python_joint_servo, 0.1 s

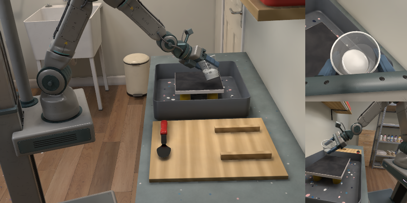R joints 18 24 11 116 -8 -12 -36, 679 -66 163, 81 -2 -59, 34 -80 49, 70. Torso joints 489. Base. Camera 96 -1356 734, 22 86 -46, 96 -28 -6
arm.servo_j([0.307, 0.412, 0.200, 2.017, -0.146, -0.217, -0.630])
arm.gripper.move(0.070)
torso.move(0.489)
base.move(0.000, 0.000, 0.000)

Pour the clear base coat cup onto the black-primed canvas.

arm.servo_j([0.312, 0.416, 0.212, 2.018, -0.161, -0.227, -0.632])
arm.gripper.move(0.068)
